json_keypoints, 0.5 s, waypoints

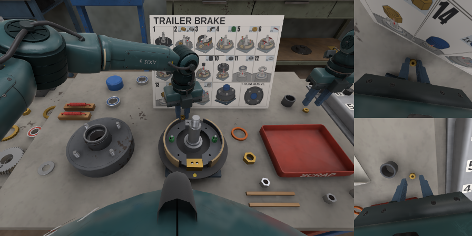R 546 -470 44, -1 1 -100, 0 -100 -1, 33. L 510 -18 13, -1 0 -100, 26 -97 0, 18. Base. Camera 108 0 452, 66 0 -75, 0 -100 0
{"right": {"points": [547.1, -470.3, 163.9, 546.4, -443.3, 44.0, 546.4, -496.0, 43.7]}, "left": {"points": [511.3, -17.8, 132.8, 515.1, -36.4, 12.9, 505.2, 0.2, 12.9]}, "base": [0.0, 0.0, 0.000]}

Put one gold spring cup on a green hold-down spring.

{"right": {"points": [547.3, -470.3, 164.0, 546.7, -443.3, 44.1, 546.7, -496.0, 43.9]}, "left": {"points": [496.0, -14.4, 197.8, 501.4, -30.1, 77.8, 489.0, 0.0, 77.7]}}
